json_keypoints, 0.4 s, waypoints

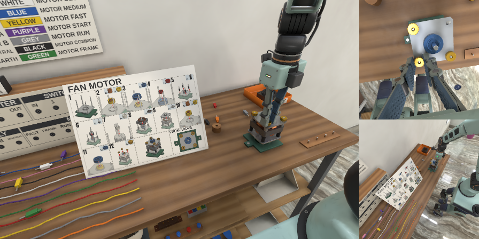R 377 -160 133, 1 0 -100, 11 -99 0, 19. Base. Camera 16 244 489, 77 -24 -59, -33 -94 -6
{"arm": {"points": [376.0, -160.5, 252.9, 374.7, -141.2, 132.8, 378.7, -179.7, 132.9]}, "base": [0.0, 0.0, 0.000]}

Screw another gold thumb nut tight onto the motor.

{"arm": {"points": [376.0, -160.5, 252.8, 381.4, -135.1, 132.6, 370.3, -187.6, 133.0]}, "base": [-0.1, 0.0, 0.000]}
